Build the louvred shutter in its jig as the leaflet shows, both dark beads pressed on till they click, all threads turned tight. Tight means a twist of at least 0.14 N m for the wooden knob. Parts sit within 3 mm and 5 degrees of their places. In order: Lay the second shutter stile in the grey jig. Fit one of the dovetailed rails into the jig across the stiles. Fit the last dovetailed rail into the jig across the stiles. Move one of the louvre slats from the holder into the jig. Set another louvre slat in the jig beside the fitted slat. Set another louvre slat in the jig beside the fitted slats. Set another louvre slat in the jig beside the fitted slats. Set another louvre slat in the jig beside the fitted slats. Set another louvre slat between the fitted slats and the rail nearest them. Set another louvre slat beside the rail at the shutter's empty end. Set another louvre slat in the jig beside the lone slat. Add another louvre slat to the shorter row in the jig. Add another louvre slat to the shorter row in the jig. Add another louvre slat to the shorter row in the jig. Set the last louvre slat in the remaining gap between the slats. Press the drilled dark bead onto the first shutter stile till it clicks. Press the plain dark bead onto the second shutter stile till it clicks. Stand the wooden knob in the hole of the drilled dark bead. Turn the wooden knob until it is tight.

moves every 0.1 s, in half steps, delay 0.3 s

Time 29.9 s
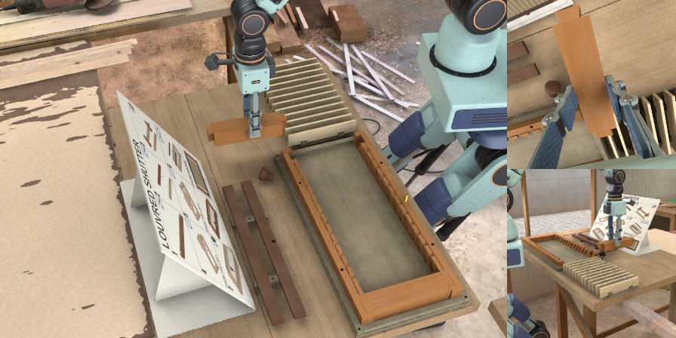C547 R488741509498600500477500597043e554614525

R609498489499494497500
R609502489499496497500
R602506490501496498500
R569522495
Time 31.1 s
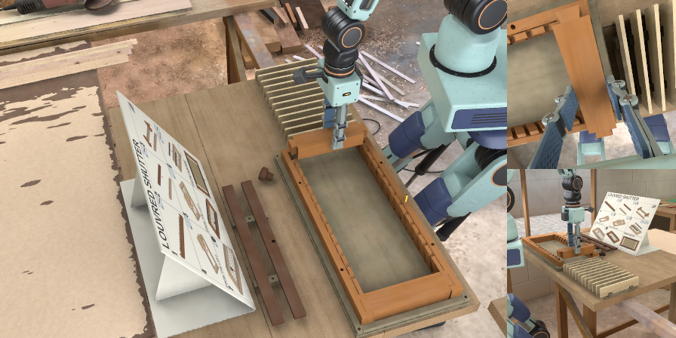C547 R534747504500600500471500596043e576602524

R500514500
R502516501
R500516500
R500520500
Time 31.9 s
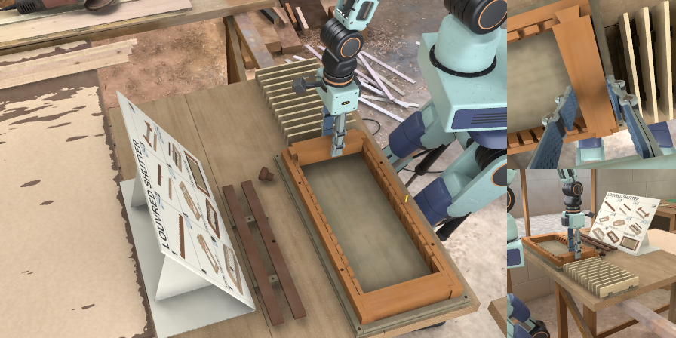C547 R534753504500600500470500595043e571604522

hold
R500502500499500502500
hold
hold
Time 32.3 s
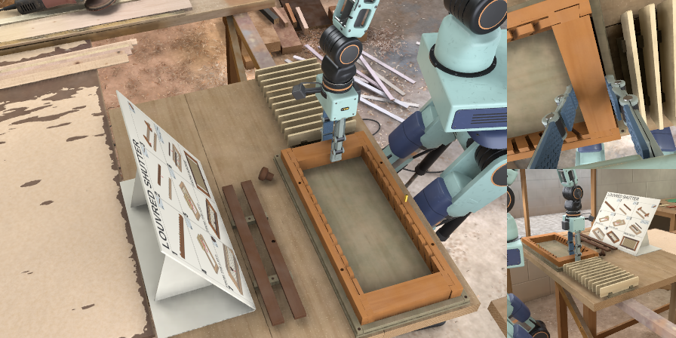C547 R534756504500600500470500595043e567606520

R500502500499500502515
hold
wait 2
R500496500
R500478500
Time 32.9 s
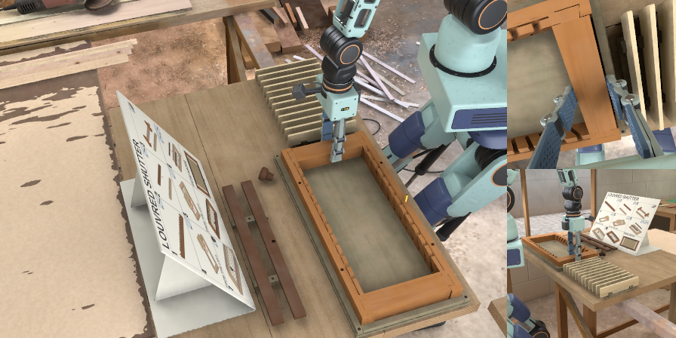C547 R534757504499600500470500595051e567607520

R501454503500500500460
R499434518500500500460
R497430539501500498460
R494462565501500498462
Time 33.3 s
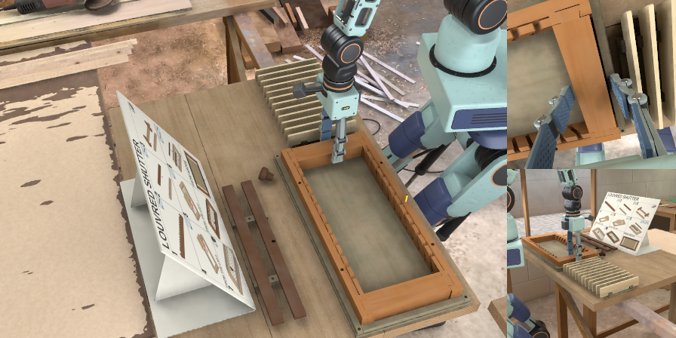C547 R534755504499600499470500595058e569605521

R492500580
R496530562
R497540530
R498530508
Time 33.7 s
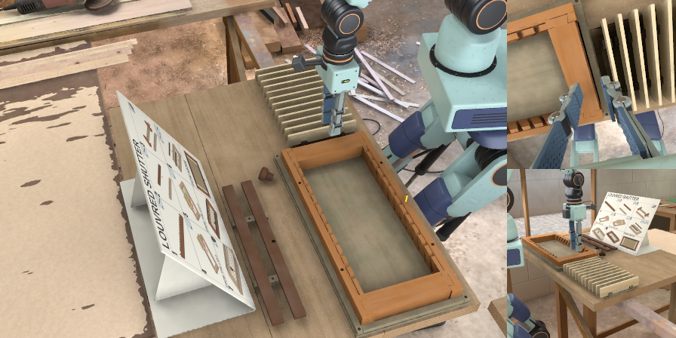C547 R533743510499600500470500595031e580599529

hold
hold
hold
R500520500
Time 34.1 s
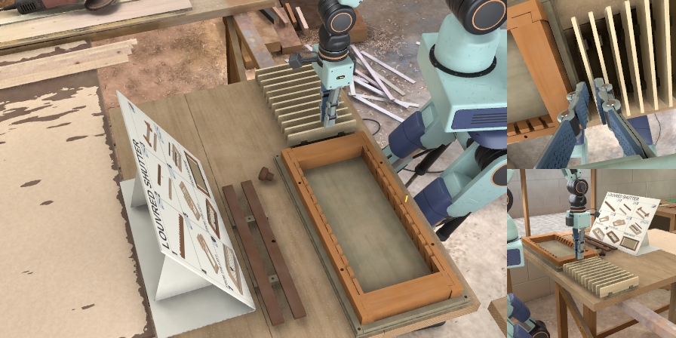C547 R532749521500600500470500595012e573602531

R502534501
R502526501
hold
R500500500
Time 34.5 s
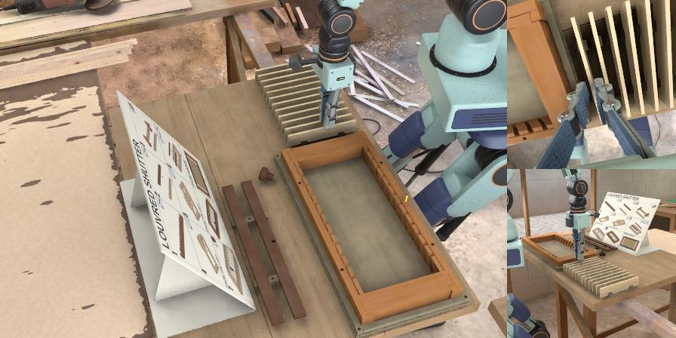C547 R532751521499600500470500595012e572602530

R500500500500500500488
hold
R500500500
hold
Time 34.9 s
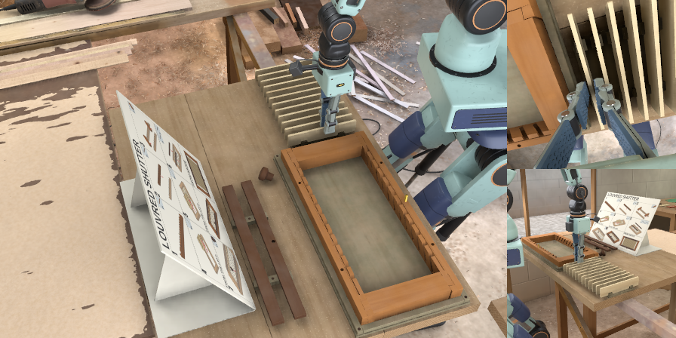C547 R533754521499600500470500595012e569604529

hold
hold
R500498500
R500486500
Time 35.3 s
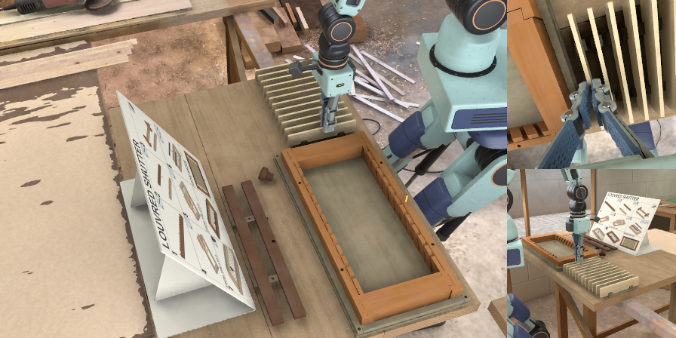C547 R533754521499600500470500595004e569604529

R500472500
R500458500
R501450494498500499500
R507450470487500495500
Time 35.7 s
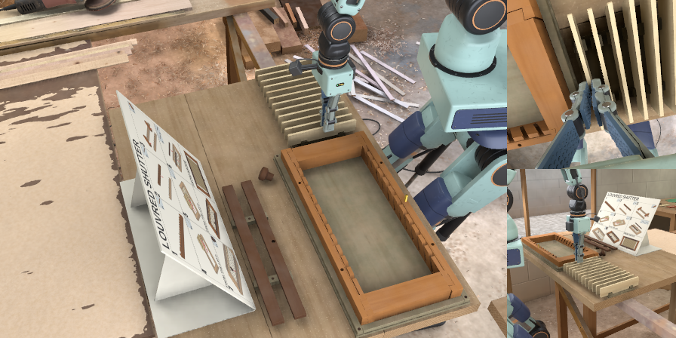C547 R532753521499600500470500595004e570603530

R514460441477500492500
R517480423469500490500
R520498413463500489500
R521506409461500488500
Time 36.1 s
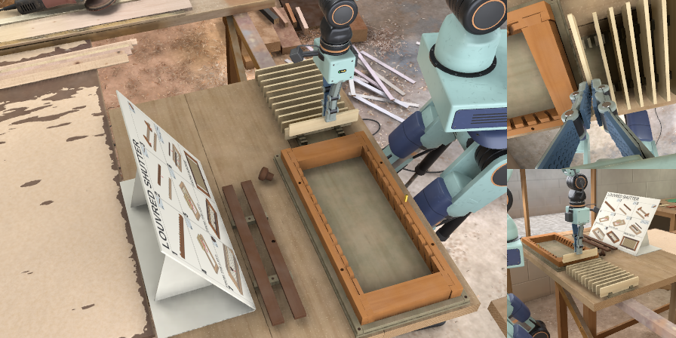C547 R533743518500600496470504595004e579599532

R521506409461500488500
R521506409461500488500
R520508410463500489500e439528524
R522510410463502489500e433536527
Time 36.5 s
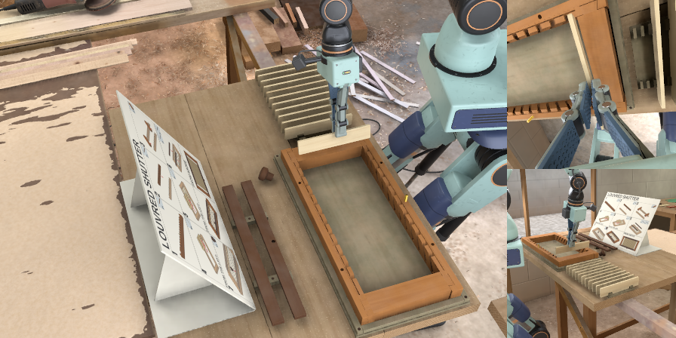C547 R537741500508596473471529591004e577600536

R521512416466502491500
R516518433476500494500
R512526454487500495500
R507520474
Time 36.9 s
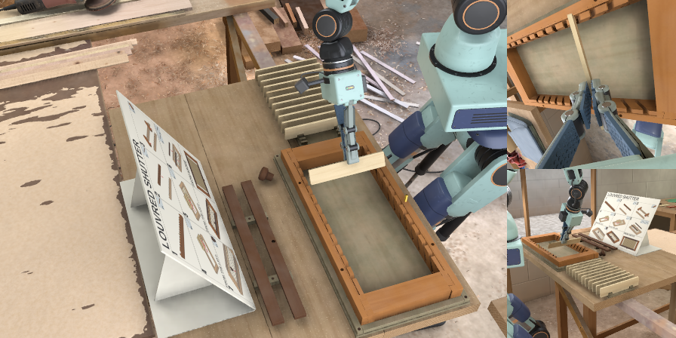C547 R542742480516584448475554580004e564606541

hold
R502500501
hold
hold
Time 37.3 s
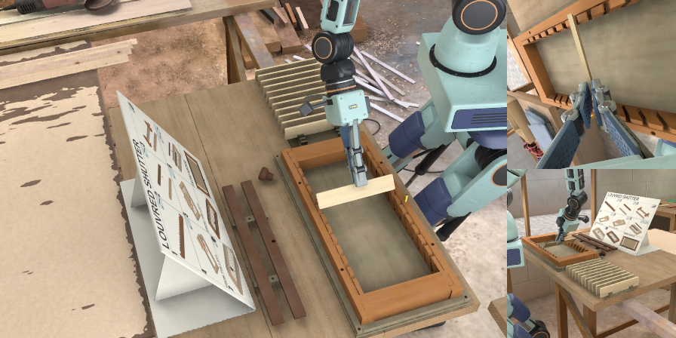C547 R545747470519577439477564573004e553614545

hold
R501504498
R501510494501502503500
R501512494
R501514494500500500500
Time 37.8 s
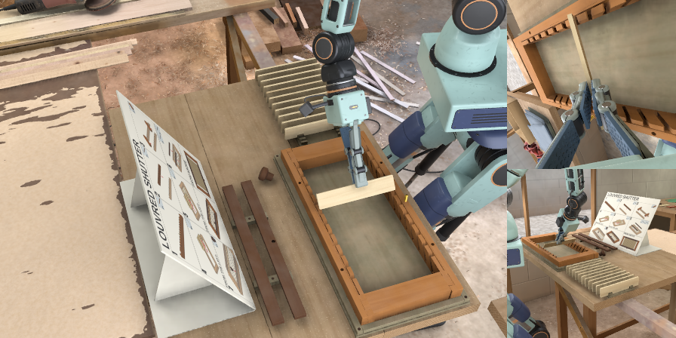C547 R545747470519577439477564573004e553614545

R504520489
R506526481
R509528475
R508528477
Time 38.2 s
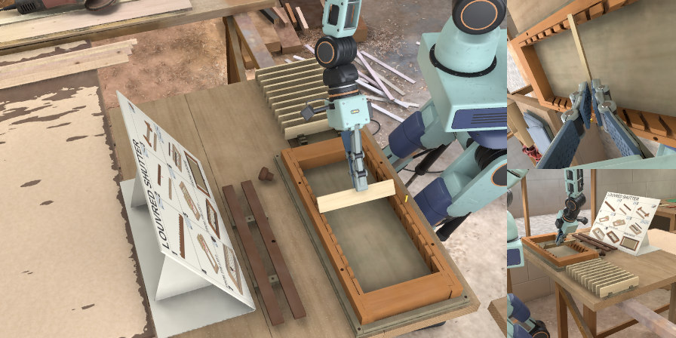C547 R545749468518577439477564573004e551616545

R503516486
R500504496
hold
hold
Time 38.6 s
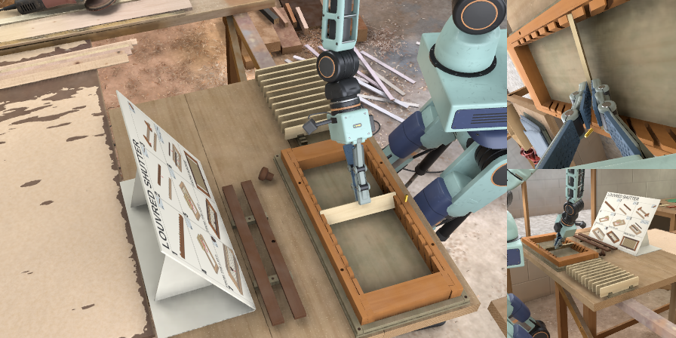C547 R547755464518577439477564574004e544623546

R500500500500500500510
R500500500500500500506
hold
hold
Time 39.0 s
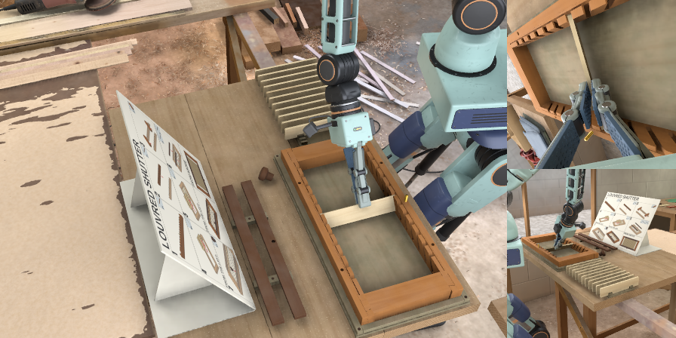C547 R547756463518577439477564573004e543624546

R499498502
R496482516
R490466535502500501500
R481460563511500504500
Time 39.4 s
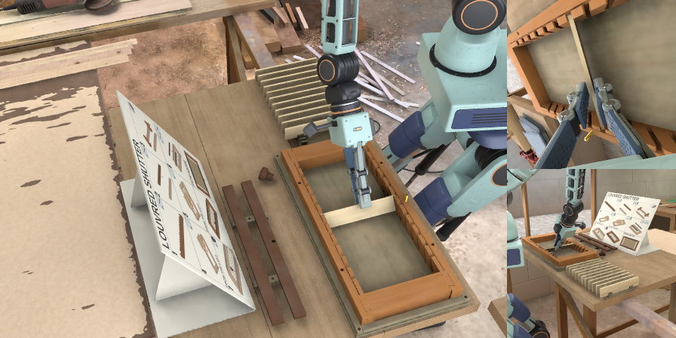C547 R547756463518577439477564573012e543624546

R478464586521500507500
R475474600529500509500
R473484606535500510500
R473488608538500510500
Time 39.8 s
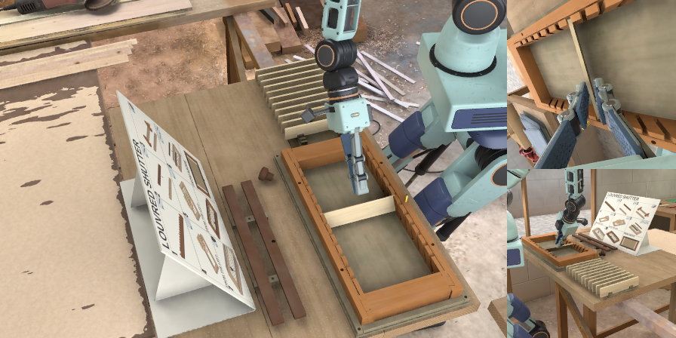C547 R544750471517579441476561576012e552615544

R473488608538500510500
R472488610537498511500
R470490609539498512500
R471496607539500512500
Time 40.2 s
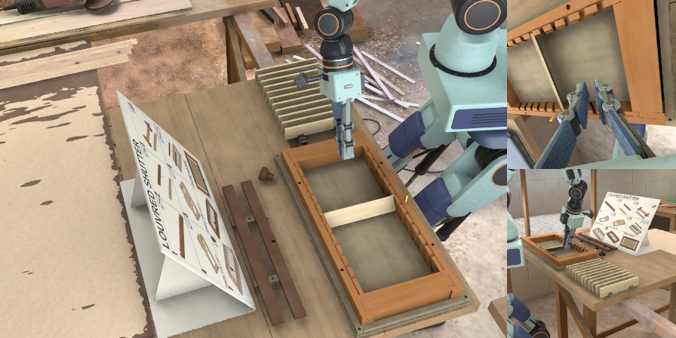C547 R539745493511592462473540588012e569603537

R472506601537500511500
R482526570526500507500
R491542534514500503500
R495532513
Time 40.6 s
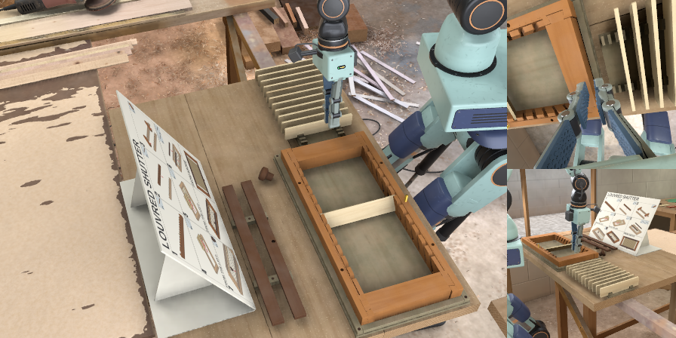C547 R534743514504599484471517594012e578599534

R498512504
hold
hold
R500520500
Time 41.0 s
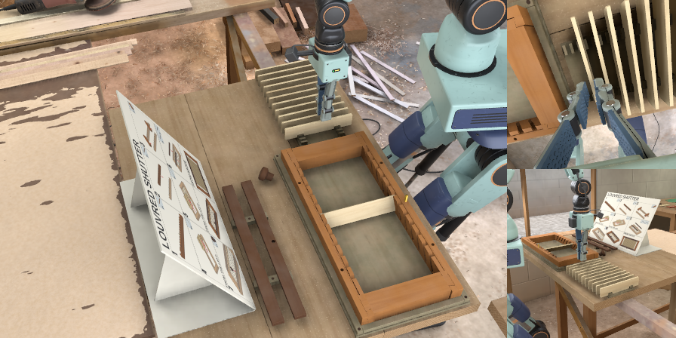C547 R531749527500600499471501596012e573602531

R500536500
R500526500
R500508500502498501500
hold
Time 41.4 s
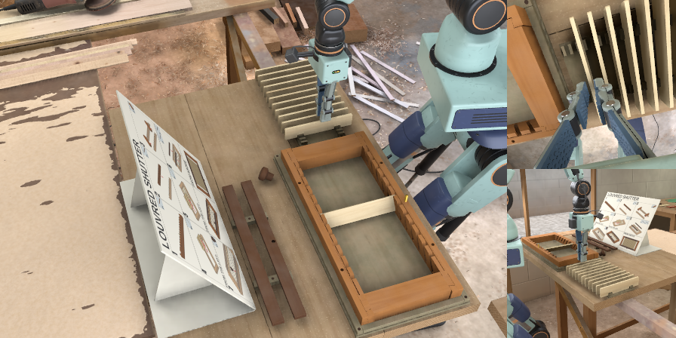C547 R531751527499600500471500596012e571603531

R500500500500500500488
R500500500
hold
hold
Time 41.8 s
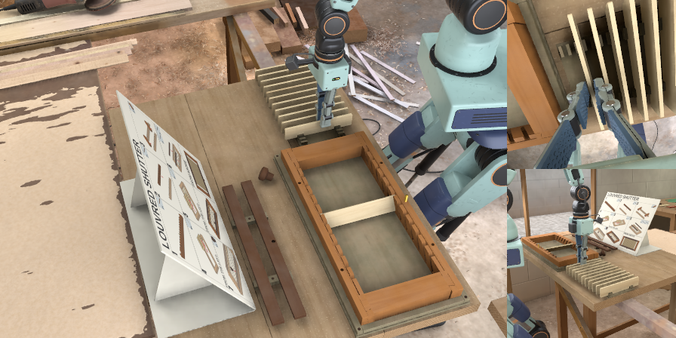C547 R531754527499600500470499595012e568604530

hold
hold
R500498500
R500486500
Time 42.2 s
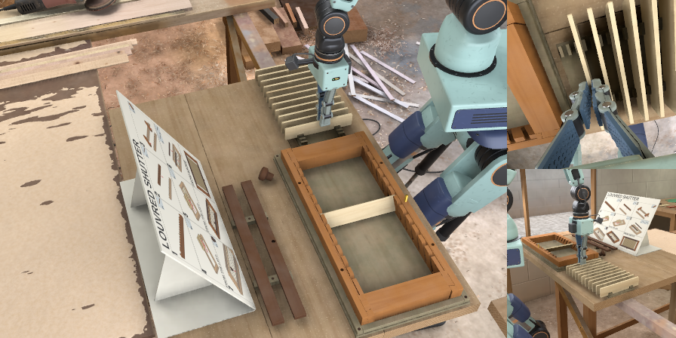C547 R531754527499600500470500595004e568604530

R500472500
R500458500
R501450494498500499500
R507452470489500496500
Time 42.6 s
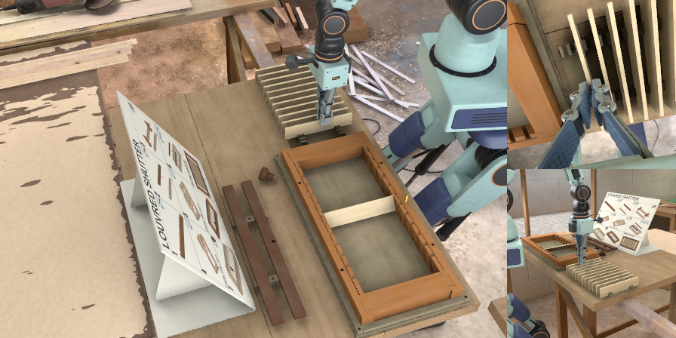C547 R531753527499600500470500595004e569604530

R513460443477500492500
R517480423467500489500
R519498415463500489500
R520506410463500489500
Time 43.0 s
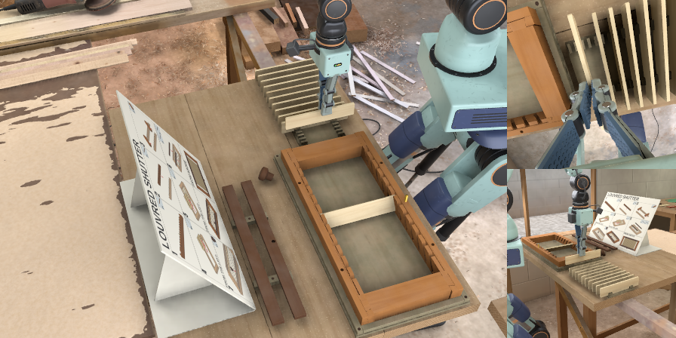C547 R531743524500600497470503595004e579599532

R521506411461500488500
R521506411461500488500
R519506412463500489500
R520508413463500489500e438534521
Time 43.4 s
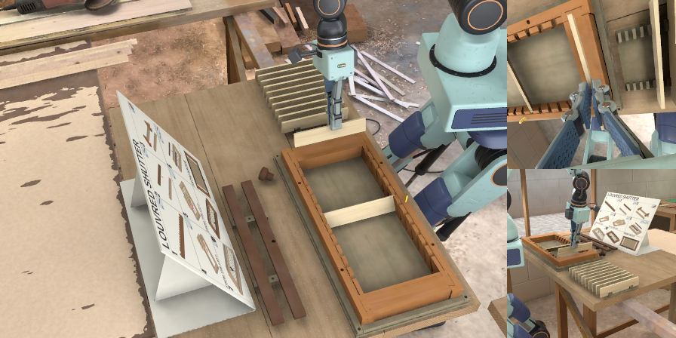C547 R535741509507597476471525592004e576600536

R521512416465500490500
R516522433476502494500
R512526454489502496500
R508518477
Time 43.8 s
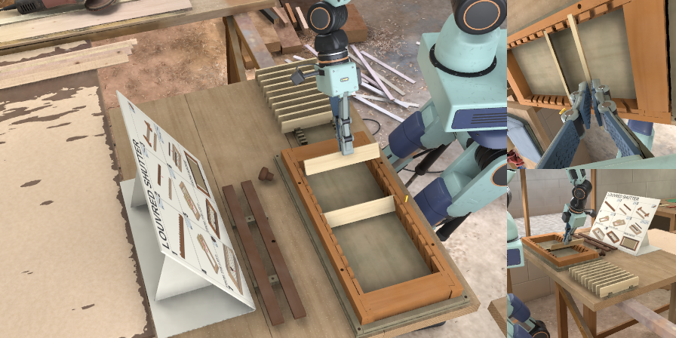C547 R540742487516584448475554580004e565605540

R504508493498500499500
hold
R500500500
hold
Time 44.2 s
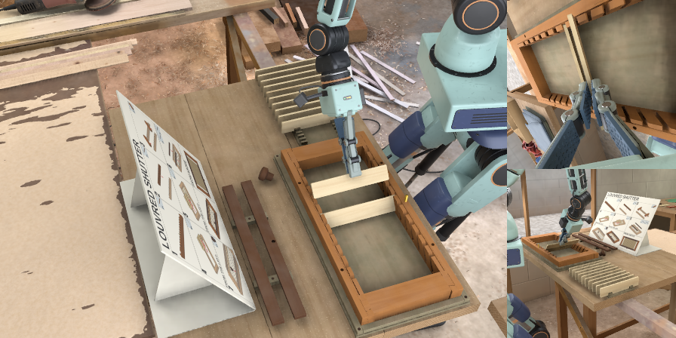C547 R542746477519577439477564574004e556612542

R500504496
R501508494
R501512494
R503514495
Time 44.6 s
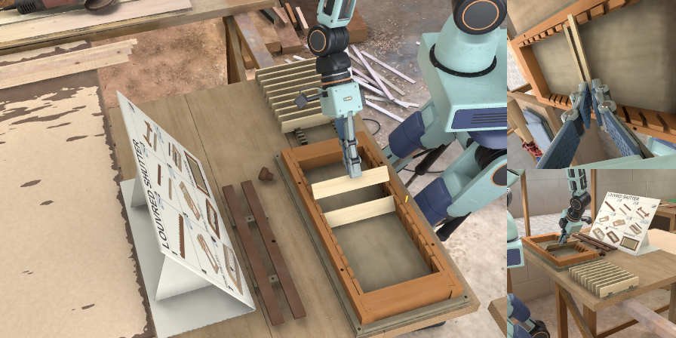C547 R543747476519577439477564573004e555612543

R505520487
R507526479
R507530474
R508526477
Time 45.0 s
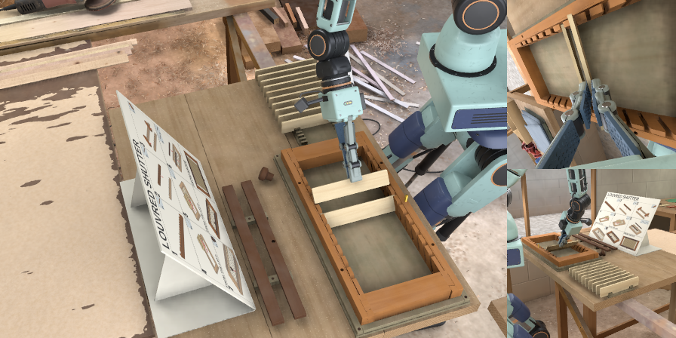C547 R543749475519577439477564573004e553614543

R505516487
hold
hold
hold
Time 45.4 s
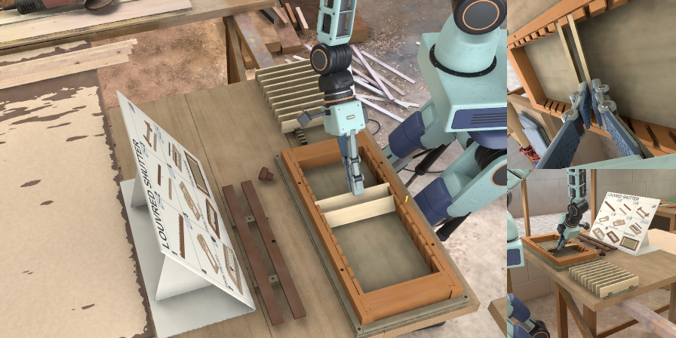C547 R544755470519577439477564573004e547620542

R500500500500500500510
R500500500500500500506
hold
hold
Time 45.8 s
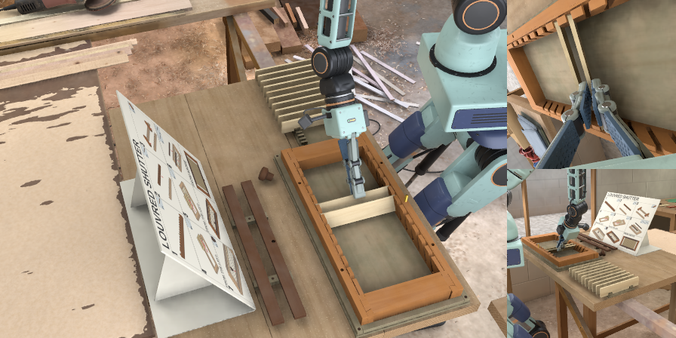C547 R545756470519577439477564573004e546620543

R499498502
R494482515
R489466533504500502500
R482460561511500504500
R479464584521500507500
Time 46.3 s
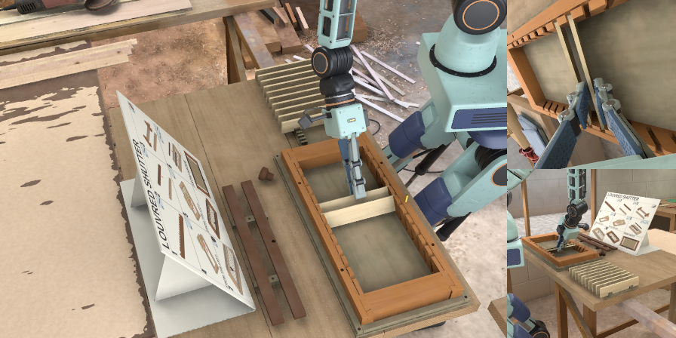C547 R545756470519577439477564573012e546620543

R475474600529500509500
R473484606535500510500
R473488606537500511500
R473488608537500511500
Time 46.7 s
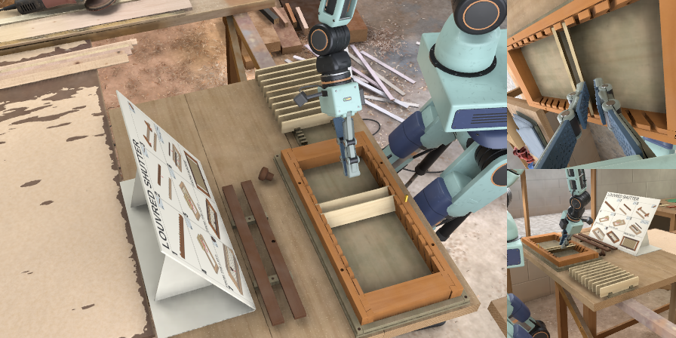C547 R541748482516582445476557578012e559610541

R473488608537500511500
R471490607539500512500
R472496610540500510500
R475506600538500510500
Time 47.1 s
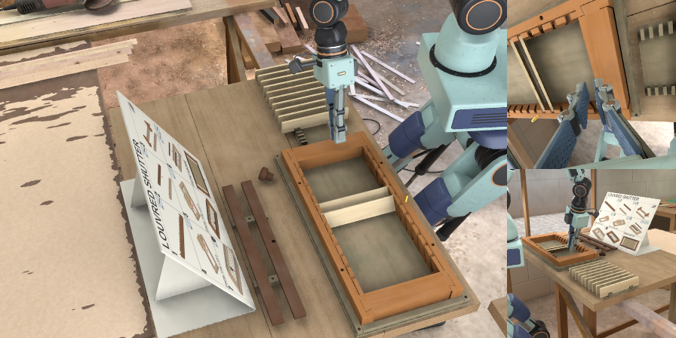C547 R536744506509594468472533590012e572602537

R481528567526498507500
R491542534513498505500
R496532511
hold
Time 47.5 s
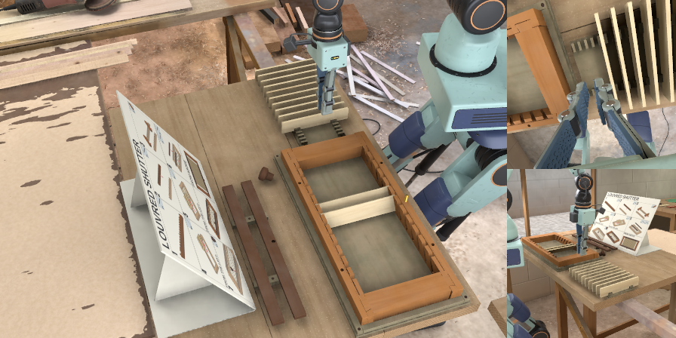C547 R530743528501600494471506596012e577600534

hold
hold
R502520501
R502536501503500499500
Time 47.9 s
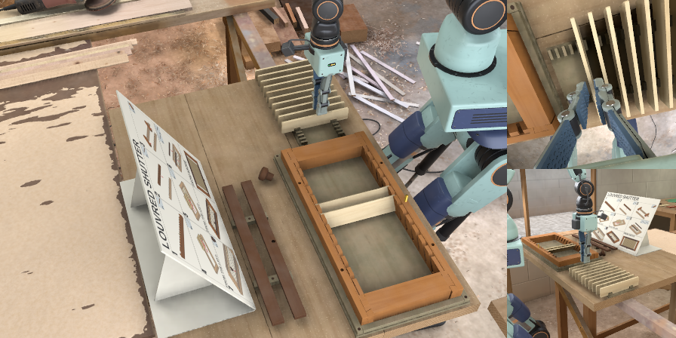C547 R529749532499600499470500595012e572602532

R500528500
hold
hold
R500498500500500500488
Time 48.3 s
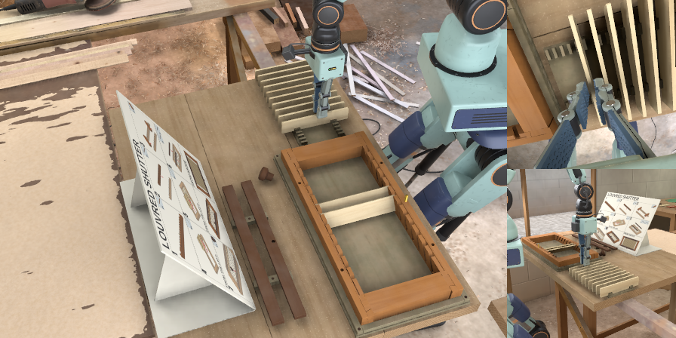C547 R529753533500600500470500595012e568604531

R500500500
hold
hold
hold
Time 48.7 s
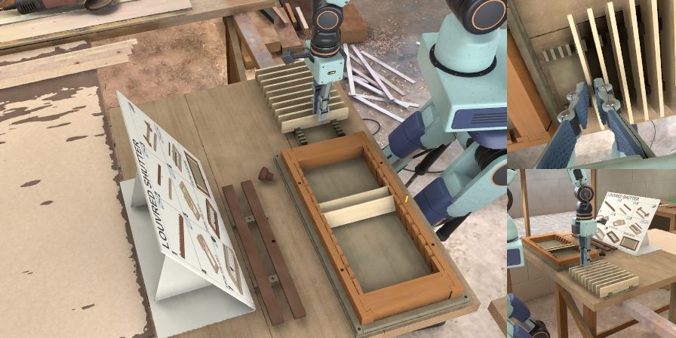C547 R529754532500600501470499595010e567605531

hold
R500498500
R500486500
R500472500
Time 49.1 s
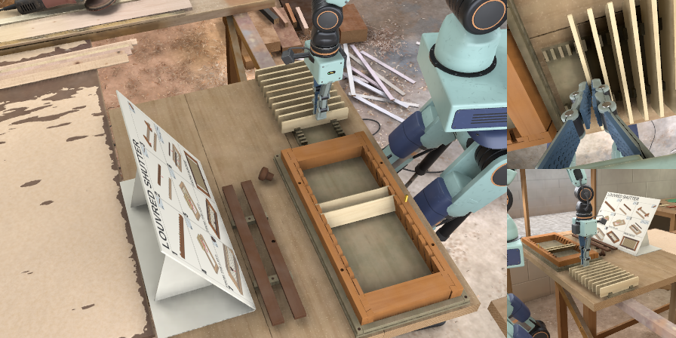C547 R529754532500600501470499595004e567605531

R500458500
R503450495497500501500
R507452470487500495500
R513462443477500492500
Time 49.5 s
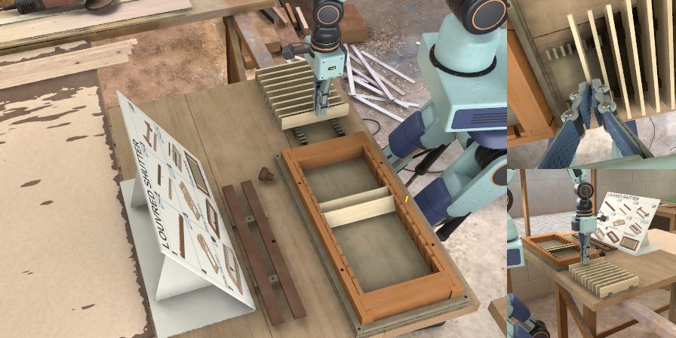C547 R529750532500600501470499595004e570603531

R516480425469500490500
R518498417463500489500
R518506414461500488500
R518506414461500488500
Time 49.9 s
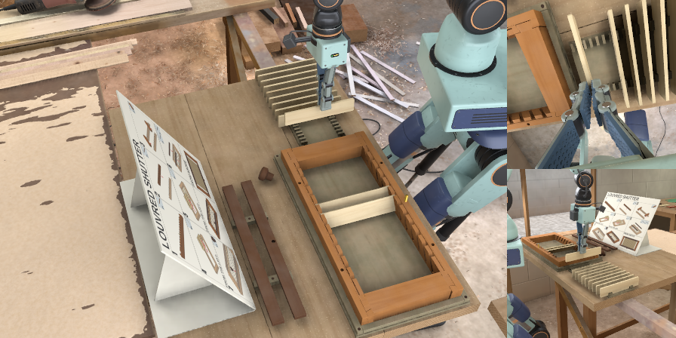C547 R531741524503599489470511595004e579599534

R520506413463500489500e457520513
R520506413463502489500
R520508413463502489500
R518512417465500490500
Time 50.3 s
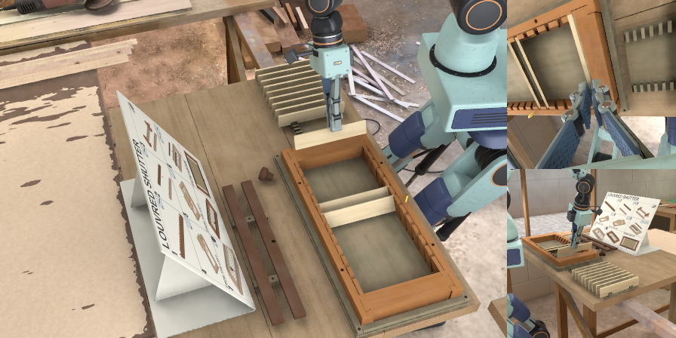C547 R535741506511592463472539588004e573601538

R516522433474500493500
R513526455486500497500
R508518477
hold
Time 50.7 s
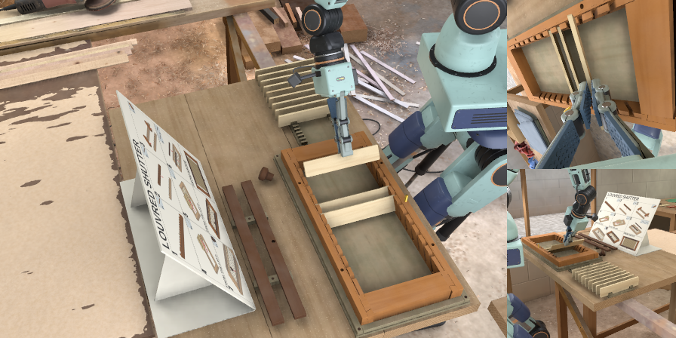C547 R539744488518579442476561576004e562607541

hold
hold
R500506496501500498500
R502510492503500499500
